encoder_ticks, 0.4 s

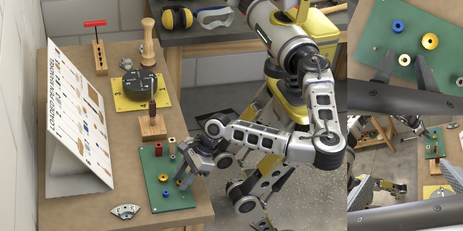R joints 103 44 -58 79 -40 93 -33, 419 -126 391, -14 83 -54, 99 9 -11, 110. L joints 80 72 -86 114 -118 67 51, 487 332 31, 49 4 -87, 8 -100 0, 34. Torso joints 348. Base. Camera 819 1247 1146, -24 -71 -66, -96 29 3
3214,2551,1392,2951,1590,3105,1674,110,2955,2871,1074,3344,709,2809,2634,34,348,0,0,2048

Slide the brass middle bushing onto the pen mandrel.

3214,2551,1392,2951,1590,3105,1674,110,2956,2871,1075,3345,710,2810,2633,0,348,0,0,2048
